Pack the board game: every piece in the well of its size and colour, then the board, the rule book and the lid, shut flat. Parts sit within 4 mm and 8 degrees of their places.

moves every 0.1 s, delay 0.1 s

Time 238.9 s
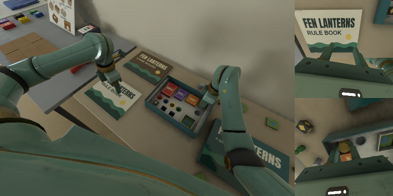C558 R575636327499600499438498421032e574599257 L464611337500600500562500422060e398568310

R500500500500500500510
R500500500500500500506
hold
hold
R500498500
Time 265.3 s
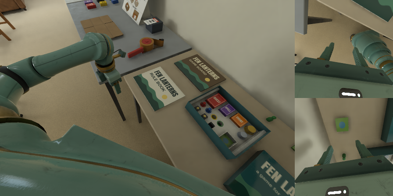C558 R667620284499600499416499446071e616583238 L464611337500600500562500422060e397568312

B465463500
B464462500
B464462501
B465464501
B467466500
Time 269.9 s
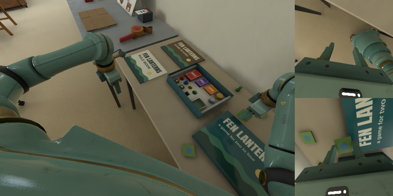C558 R613625309500600499414500450049e595597245 L464611337500600500562500422060e398568310

R439486527e497488524
R439487527500502501500e490488528
R441490526e481491528
R449503523501501501500
R459517518501501501500
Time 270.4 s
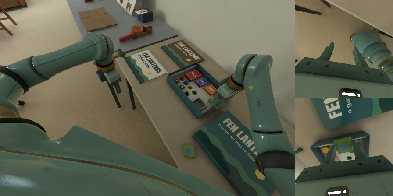C558 R582619323499600499412499452049e592592257 L464611337500600500562500422060e398568310

R475526511
R489525505
R498517501
hold
hold
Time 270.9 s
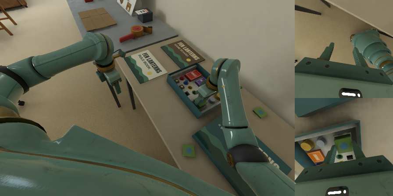C558 R570629328498600499412498453049e576597260 L464611337500600500562500422060e398568310

hold
R500500499
R500501499
R500505499
R499509499499500500500
R499510499
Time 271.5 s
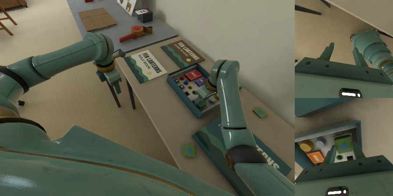C558 R570631328499600500412499453049e575597260 L464611337500600500562500422060e398568310

R500508499
R500505499
hold
hold
hold
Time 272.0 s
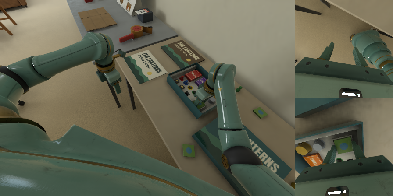C558 R570634328499600499412498453049e572598259 L464611337500600500562500422060e398568310

hold
hold
R501499499
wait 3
R500500499500500499510
R500500499500500499508
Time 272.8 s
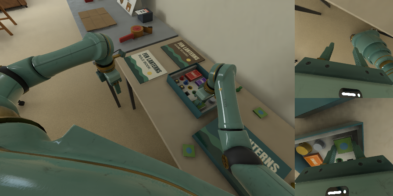C558 R571634328499600499412498453050e573598259 L464611337500600500562500422060e398568310

hold
R500499500
R500493500
R500483499
R509476493500500501486
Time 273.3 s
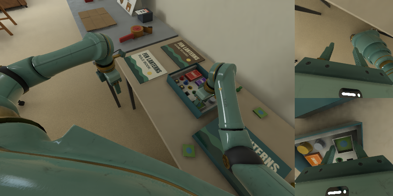C558 R571632328500600499412499453057e573598259 L464611337500600500562500422060e398568310

R525474482
R540480471
R549489465500499500500
R552497462
R553498462499499500500
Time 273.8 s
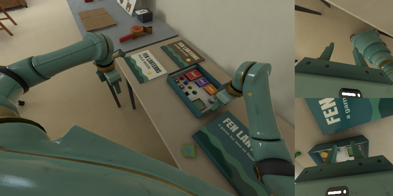C558 R587623316499600500412499452043e592595251 L464611337500600500562500422060e398568310

R553498462
R554498462499499500500
R554499462
R552498462
R552498462499499500500
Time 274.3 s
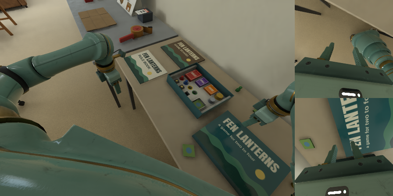C558 R615622296499600499413499451043e607595232 L464611337500600500562500422060e398568310

R552498463
R553498463500499499500
R553498463500499499500
R552498463
R552497463499499499500e508492485
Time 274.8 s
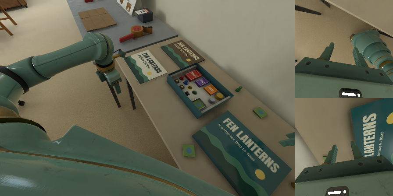C558 R643621277499600500414499449043e614591217 L464611337500600500562500422060e398568310

R552497463e506494491
R551498463e506493497
R546498467e506493501
R534499476500499499500e505494503
R519500486e503497503
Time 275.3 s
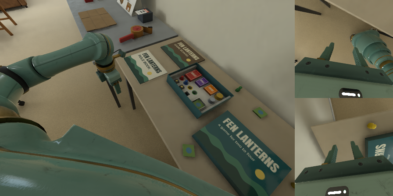C558 R668620259499600500414499449043e618587213 L464611337500600500562500422060e398568310

R508499494
hold
R500500500
hold
B501503497
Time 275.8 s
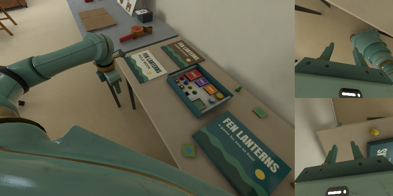C558 R672620257500600500415500448043e619586213 L464611337500600500562500422060e398568310

B505513488
B510527475
B515539463
B520549455
B522554450
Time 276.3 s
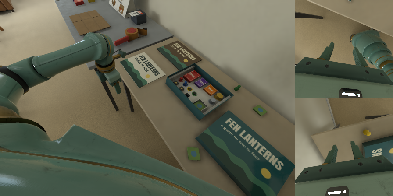C558 R672620257500600500415500448043e621586214 L464611337500600500562500422060e398568307

B523555448
B521552451
B518545458
B513534469
B508520481
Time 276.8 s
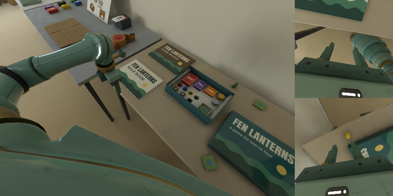C558 R672620257500600500415500448043e621586213 L464612337501600500562500422060e399568307

hold
hold
hold
hold
hold
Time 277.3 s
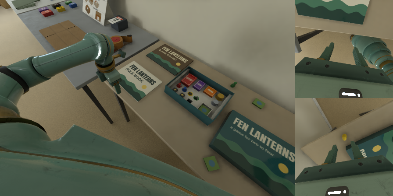C558 R672621257500600500415500448043e618586214 L464611337500600500562500422060e398568310

hold
hold
R500508499
R499516498
R500524497e487514510
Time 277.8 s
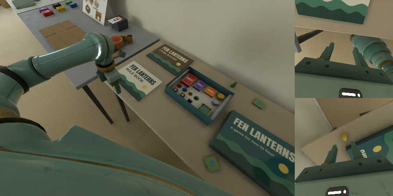C558 R672623257500600500415500448043e618587214 L464611337500600500562500422060e398568310

R500528496e485515513
R500527497e486513512
R500522498e490509509
R500519499e492507509
R500516500499500500460e493506510
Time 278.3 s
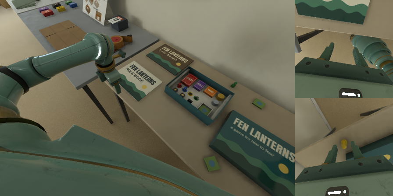C558 R672636255499600500415499448043e612593219 L464611337500600500562500422060e398568310

R499510500500500500460e495504508
R499503500500500500475
hold
hold
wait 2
R499491500
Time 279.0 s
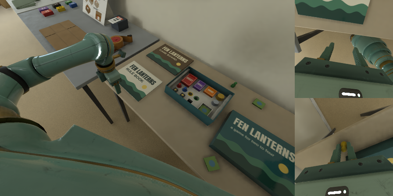C558 R672639256500600499415499448019e610595222 L464612337500600500562500422060e398568310

R496478503
R485466512500499500500
R471464523500498500500
R459474533500497501500
R452487539
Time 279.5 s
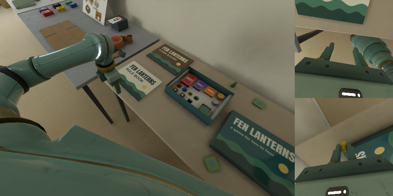C558 R666627260501600499415500447019e612593218 L464611337500600500562500422060e398568310

R449495542501497501500
R448496543501497501500
R449496542501497501500
R449496542501497501500
R449496542501497501500
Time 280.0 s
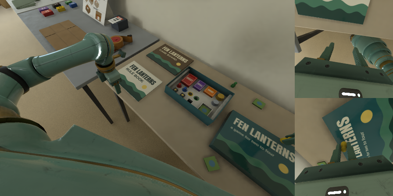C558 R641623281500600499418500443019e609595223 L464611337500600500562500422060e398568310

R449496542500497501500
R449496542500497501500
R449496542501497501500
R449496542501497501500
R449495542501497500500
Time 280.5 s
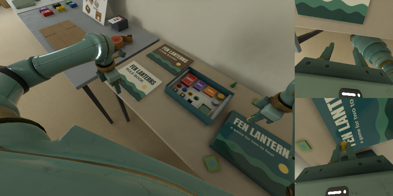C558 R615621303500600499421499438019e605594238 L464611337500600500562500422060e398568310

R449495542501497500500
R449495542
R450496541501498500500
R450496542501497500500
R449497542501497500500
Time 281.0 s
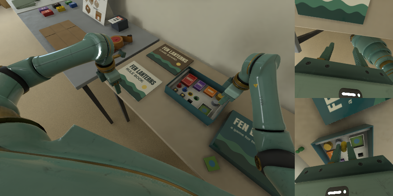C558 R588619325500600499424499435019e591591258 L464611337500600500562500422060e398568310

R451500540501497500500e451486534
R459512534501497500500
R470524526
R482530515501499500500
R492527506
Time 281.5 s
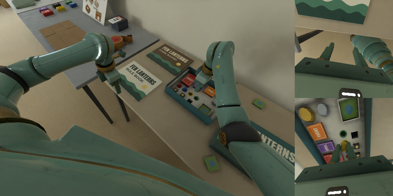C558 R566624343499600498427498431019e567585274 L464611337500600500562500422060e398568310

R498517501
hold
hold
hold
R499503500
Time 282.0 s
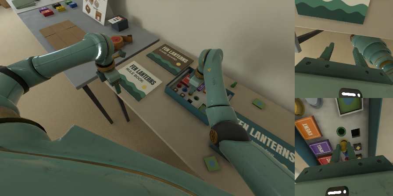C558 R564631345499600499428499431019e561586274 L464611337500600500562500422060e398568310

R499506500
R499508500
R499509500
R499510500
R500509500
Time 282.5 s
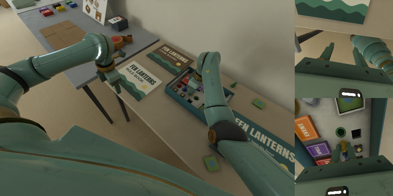C558 R563635345499600499428499431019e560586274 L464611337500600500562500422060e398568310

R500506499
hold
hold
R500499500500500499510
R500499500500500499508
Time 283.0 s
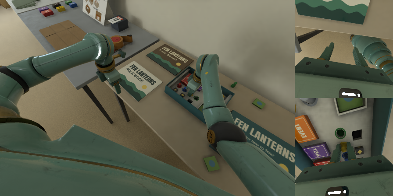C558 R563638345499600499428499431020e560586273 L464611337500600500562500422060e398568310

R500500500500500500500
hold
R500497499
R500487499
R501474498500501500532
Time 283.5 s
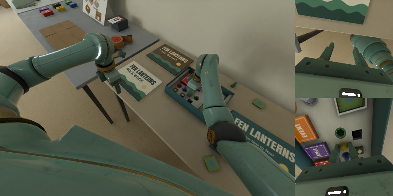C558 R563637345500600499428499431027e560586273 L464611337500600500562500422060e398568310

R504457494500507500500
R507447487500515500500e529498499
R512458478500528500500 L501499499
R517478470500538501500e547507483
R520491465500544502500e558506476
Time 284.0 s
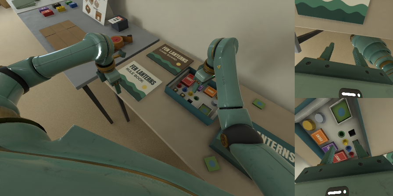C558 R567617339500600500411501455059e570586272 L464611337500600500562500422060e398568310

R522496462499547502500e560501472
R523498460499548501500e553499470
R522497460499548501500e545499469 L500500500
R522498461499548501500e538499468 L501500500
R522498461499549501500e534498467
